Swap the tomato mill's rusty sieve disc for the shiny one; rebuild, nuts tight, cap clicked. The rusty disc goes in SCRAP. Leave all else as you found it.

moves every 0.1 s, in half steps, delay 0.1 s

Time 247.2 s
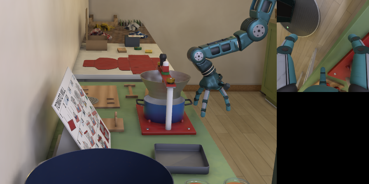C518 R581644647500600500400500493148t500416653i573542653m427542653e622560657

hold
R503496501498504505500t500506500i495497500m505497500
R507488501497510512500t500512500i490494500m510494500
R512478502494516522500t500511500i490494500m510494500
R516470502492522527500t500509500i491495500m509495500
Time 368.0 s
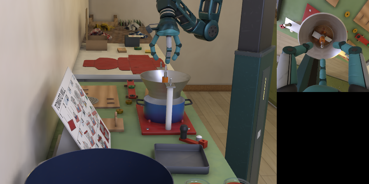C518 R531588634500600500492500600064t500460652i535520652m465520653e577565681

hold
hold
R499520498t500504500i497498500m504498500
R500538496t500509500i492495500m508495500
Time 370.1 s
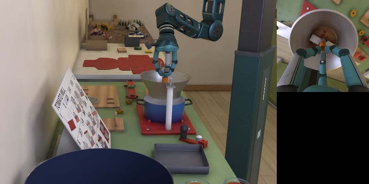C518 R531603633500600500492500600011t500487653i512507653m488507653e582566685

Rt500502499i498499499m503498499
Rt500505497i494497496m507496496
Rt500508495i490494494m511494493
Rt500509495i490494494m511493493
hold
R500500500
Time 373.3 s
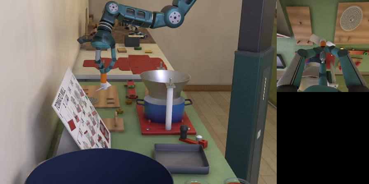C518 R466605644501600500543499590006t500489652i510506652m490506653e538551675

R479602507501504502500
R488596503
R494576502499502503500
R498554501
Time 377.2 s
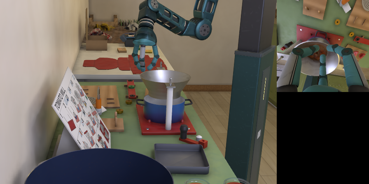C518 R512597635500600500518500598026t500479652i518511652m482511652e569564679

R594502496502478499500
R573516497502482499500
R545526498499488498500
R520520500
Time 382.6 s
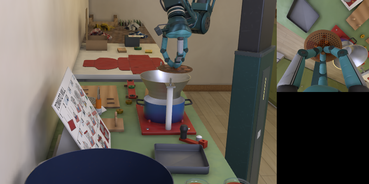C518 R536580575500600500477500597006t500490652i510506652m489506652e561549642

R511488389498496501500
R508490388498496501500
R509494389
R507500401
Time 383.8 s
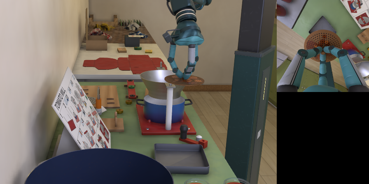C518 R539579539500600500473500596006t500490652i510506652m489506652e558522617

R500508500e499508498
R500518500e499518498
R501528502e499532498
R500538500e500538500
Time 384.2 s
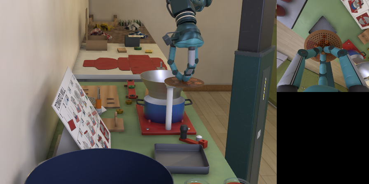C518 R539582538500600500473500596006t500490652i510506652m489506652e558526617

R500550500e500542500
R500552500e499542498
R500546500e500542500
R500540500e500542500
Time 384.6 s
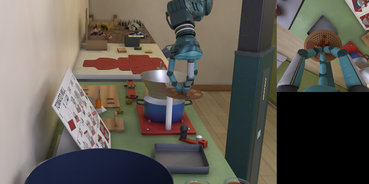C518 R539591538500600500473500596006t500490652i510506652m489506652e558532617

R501538502i485492491m516489490e500542500
R501534502m516489490e500540500
R500534500m516489490e500538500
R500538500m516489490e499540498
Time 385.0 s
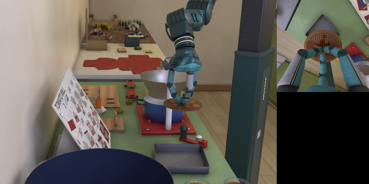C518 R539600538500600500473500596006t500490652i510506652m489506652e558541617

R500540500m516489490e500542500
R501542502m516489490e500542500
R501538502m516489490e500540500
R500536500m516489490e500538500
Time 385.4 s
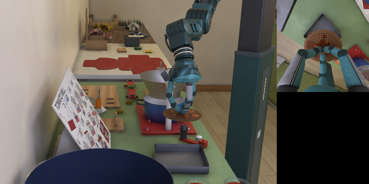C518 R539608538500600500473500596006t500490652i510506652m489506652e558549617

R500538500m516489490e499540498
R500540500i485492490m516489489e499542498
R500540500i485492490m516489489e500544500
R500540500i485492491m516489490e500544500
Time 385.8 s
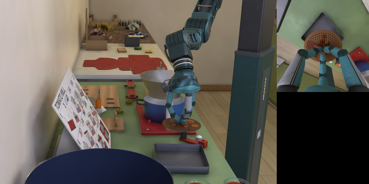C518 R539617538500600500473500596006t500490652i510506652m489506652e558558617

R500540500i485492491m516489490e500542500
R501540502i485492491m516489490e500542500
R501538502i485492491m516489490e500540500
R501534502i485492491m516489490e500538500
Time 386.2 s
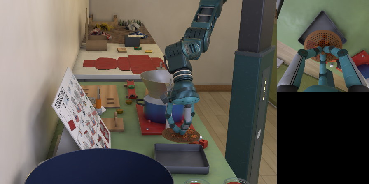C518 R539625538500600500473500596006t500490652i510506652m489506652e558567617

R500526500i485492491m516489490e499536498
R500516500i485492491m516489490e499530498
Ri485492491m516489490
Rt499512494i485492491m516489490
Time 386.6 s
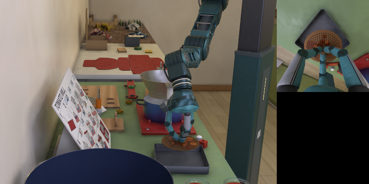C518 R539632538500600500473500596006t500490652i510506652m489506652e558575617

Rt499512494i485492491m516489490
Ri485493491m516489490
Rt499512493i485493490m516489489
R500502500t499513493i485493490m516489489
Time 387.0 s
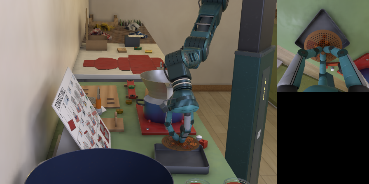C518 R539631538500600500473500596006t500490652i510506652m489506652e558574617

R501510502i485493491m516489490
R501512502t499512493i485493491m516489489
R501510502t499512493i485493491m516489489
Rt499512493i485493491m516489489
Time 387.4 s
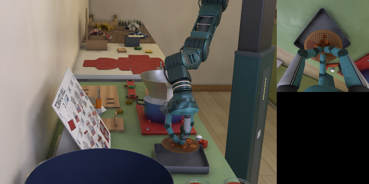C518 R539633538500600500473500596006t500490652i510506652m489506652e558575617

Rt499512494i485493491m515489490
Rt499512494i485493491m515489490
R500502500t499512494i485493491m515489490
R500518500t499513493i485493491m515489489
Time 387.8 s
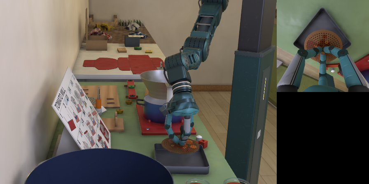C518 R539634538500600500473500596006t500489652i510506652m489506652e558575617

R500534500t499513493i485493491m515489489
R501544502t499512493i485493491m515489489
R500542500t499512493i485493491m515489490
R500534500t499512494i485493491m515489490
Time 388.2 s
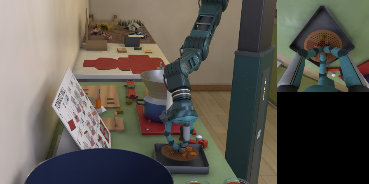C518 R539641538500600500473500596006t500490652i510506652m489506652e558574616

R500526500t499512494i485493491m515489490
R500520500t499512494i485493491m515489490
R500514500t499513493i485493491m515489490
Rt499513493i485493491m515488490
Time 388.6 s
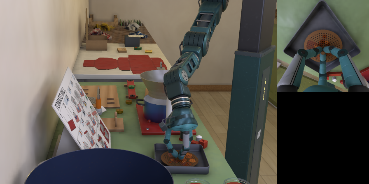C518 R539647538500600500473500596006t500489652i510506652m489506652e557569614

Rt499512493i485493491m515488490
R500498500t499512494i485493491m515488490
Rt499512494i485493492m515488490
Rt499508496i490495495m510492494
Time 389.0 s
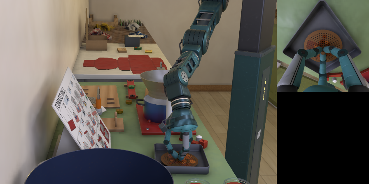C518 R539647538500600500473500596006t500490652i510506652m489506652e557567613

Rt500502499i498499499m503498499
Rt500499500i501500500m499500500
Rt500499500i501501500m499501500
Rt500498499i501501499m499501499
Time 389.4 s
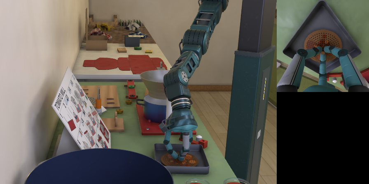C518 R539647538500600500473500596010t500488653i511507652m487507653e557567613

Rt500498499i502501499m498501499
Rt500492500i506503500m494503500
hold
Ri505503501
hold
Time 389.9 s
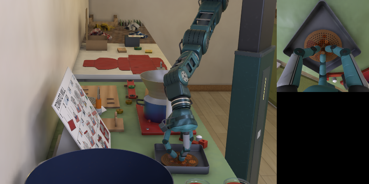C518 R539647538500600500473500596021t500481652i516509652m483510652e557567613

Rt500499500
R500498500
R500492500
R500480500
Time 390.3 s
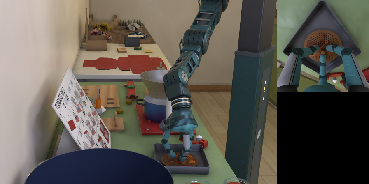C518 R539647538500600500473500596026t500479652i518510652m481511653e557567613

R501472502
R501468502
R501472502
R501484502
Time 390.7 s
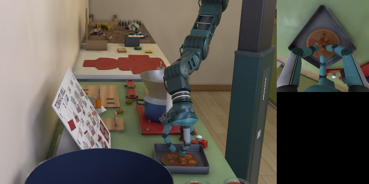C518 R539641538500600500473500596026t500479652i518510652m481511653e558573616

hold
hold
hold
R500496500
R500486500e499486498
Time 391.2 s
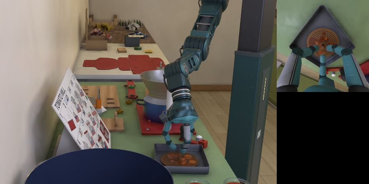C518 R539640538500600500473500596026t500479652i518510652m481511653e558574617

R500472500e499468498
R500454500e499456498
R501446502e500456500
R501444502e500456500
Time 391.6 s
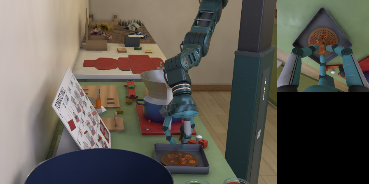C518 R539634538500600500473500596026t500479652i518510652m481511653e558569616

R500448500e500454500
R500454500e500454500
R500460500e499452498
R500472500e499454498
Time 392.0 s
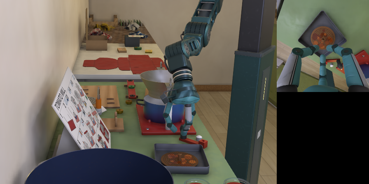C518 R539623538500600500473500596026t500479652i518510652m481511653e558559617

hold
hold
hold
R500498500
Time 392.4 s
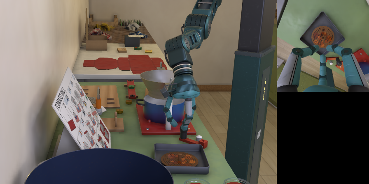C518 R539620538500600500473500596026t500479652i518510652m481511653e558553616

hold
R498494505499502498500
R485474522499504498500
R472456540500508500500
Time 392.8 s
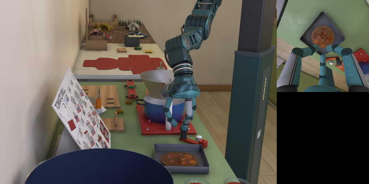C518 R539619539500600500473500596026t500479652i518510652m481511653e558554617

R457448562500512500500
R450448576502514499500
R442448584502516499500
R442450584502518499500
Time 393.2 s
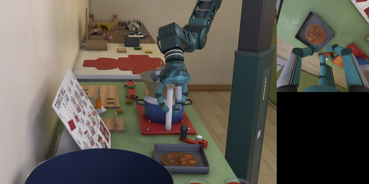C518 R531610550500600499481501598026t500479652i518510652m481511653e556565626

R442454584502518499500
R443458585503518501500
R441460586501520502500
R440460587500522500500
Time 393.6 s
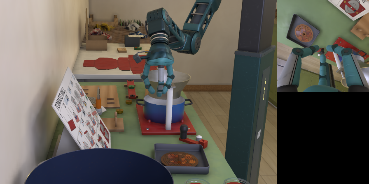C518 R518599570500600500495500600026t500479652i518510652m481511653e550573637

R440462587502522499500
R441464586502522499500
R440468587502522499500
R440470587502524499500
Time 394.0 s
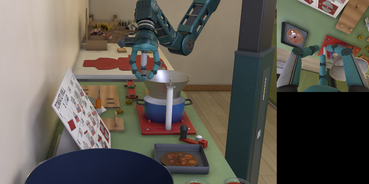C518 R507592586500600499509501600026t500479652i518510652m481511653e545574643

R440472589502524499500
R440474589501524502500
R438476590501526502500
R438478590502526499500
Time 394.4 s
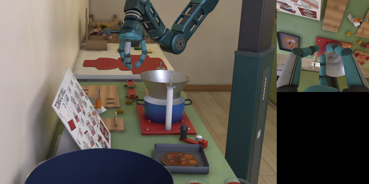C518 R495586604500600499526501597026t500479652i518510652m481511653e538574651

R438482590502526499500
R438486590500526500500
R437490592500526500500
R437492592500526500500
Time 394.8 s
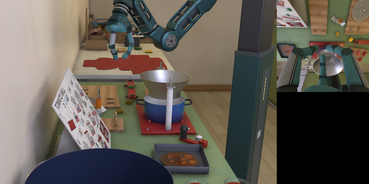C518 R483583623500600499544500590026t500479652i518510652m481511653e531573659

R439498592503526501500
R438504590503526501500
R438510590501524502500
R438516590500524500500
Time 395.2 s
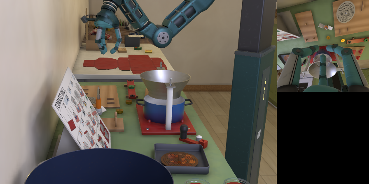C518 R468582644500600500562500579026t500479652i518510652m481511653e524571672

R438526590500524500500
R441534586501522502500
R444546583501520502500
R448558577501518502500
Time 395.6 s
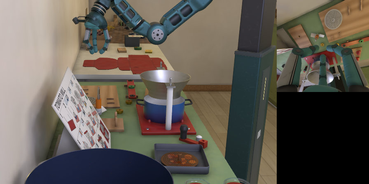C518 R457587661501600499572500569026t500479652i518510652m481511653e522570679

R455572567501516502500
R460582559501514502500
R468592547501510502500
R475600537501508502500
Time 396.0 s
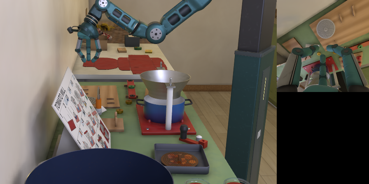C518 R448601675500600500580500560026t500479652i518510652m481511653e522570686

R482606525
R489604516500502500500
R496592506
R499568503
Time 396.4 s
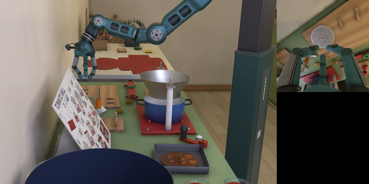C518 R444622682501600500582499557026t500479652i518510652m481511653e523571689

R500536500
R499510498
R499500498
hold
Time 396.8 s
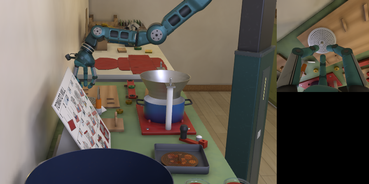C518 R443632682501600500582500557026t500479652i518510652m481511653e524572689

R502506499501502502500
R502528495
R503550492
R502556495
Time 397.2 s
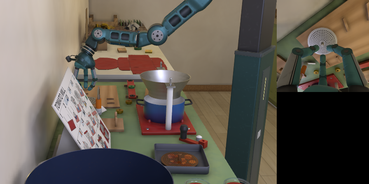C518 R444635681500600500583500556026t500479652i518510652m481511653e524572689

R499550498
R498536501
R500524500
hold
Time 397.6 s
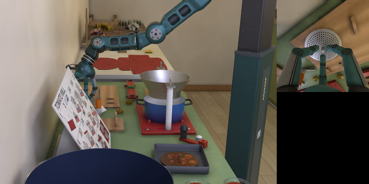C518 R444644681500600500583500556026t500479652i518510652m481511653e522571688

hold
hold
hold
Rt500504500i497498500m503498500
Rt500505500i496497500m504497500
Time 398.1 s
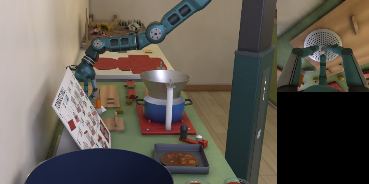C518 R444645681500600500583500556026t500479652i518510652m481511653e522570688

Rt500505500
Rt500505500i495497500m505497500
Rt500505500i495497500m505497500
Rt500505500m505497500
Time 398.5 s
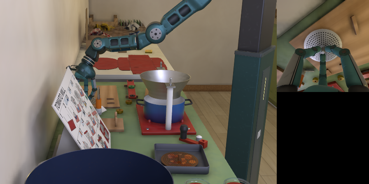C518 R444645681500600500583500556012t500486652i512507653m487508653e522570688

Rt500505500i495497500m505497500
Rt500501499i498499499m501499499
Rt500504498i494497497m505497497
Rt500507496i490494494m509495494
Rt500508496i489494494m510494494
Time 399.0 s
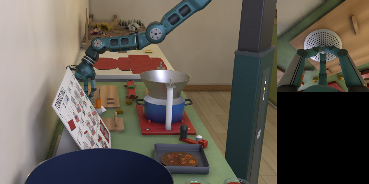C518 R444645681500600500583500556009t500487653i511506653m489506653e522570688

hold
Ri491495494m509495495
Rt500505498i493496496m506496497
hold
R500494500t500507497i490494495m509495495
R500474500t500509495i488493493m511493493
R500460500
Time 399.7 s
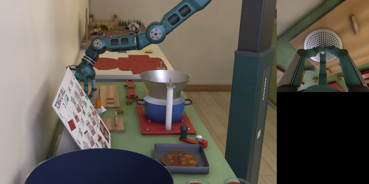C518 R444645681500600500583500556008t500488653i510506653m489506652e522571688

R500468500
Rt500510495i487492492m512493493
R500498500t500511494i485491491m514492492
Rt500512494i484490490m515491491
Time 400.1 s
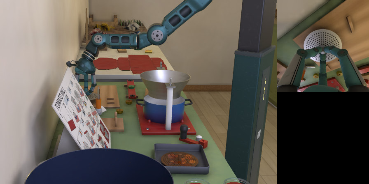C518 R444640681500600500583500556007t500488652i510506652m490506652e524572688

hold
hold
R500492500
R500482500e500486500
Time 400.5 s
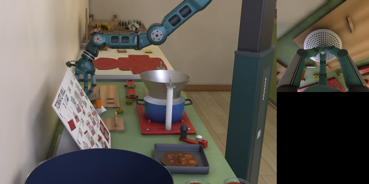C518 R444640681500600500583500556007t500489652i510506652m490506652e524572688

R500468500e500468500
R500454500e500458500
R501444502e503460501
R503448501e503460501
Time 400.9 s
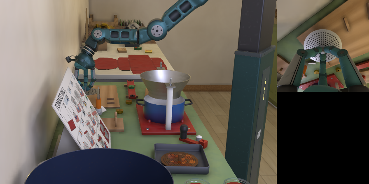C518 R444633681500600500583500556007t500489652i510506652m490506652e524567688

R503456501e500458500
R500460500e500456500
R500456500e500458500
R500456500e500458500
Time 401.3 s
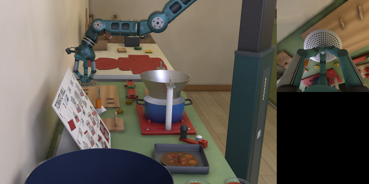C518 R444623681500600500583500556007t500489652i510506652m490506652e524558688

R502458499e500458500
R500458500e500456500
R500456500e500456500
R500456500e500458500
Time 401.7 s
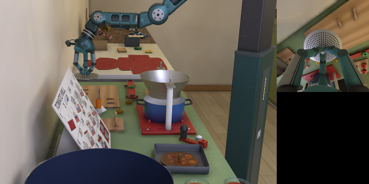C518 R444614681500600500583500556007t500489652i510506652m490506652e524550688

R500460500e500458500
R500472500e498458501
R500484500e498472501
hold
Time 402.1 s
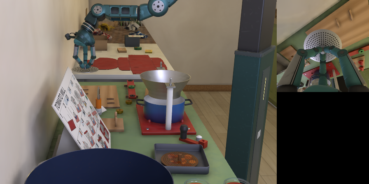C518 R444608681500600500583500556007t500489652i510506652m490506652e524541688

hold
R523486488500498500500
R548474475500494500500
R575470461500490500500
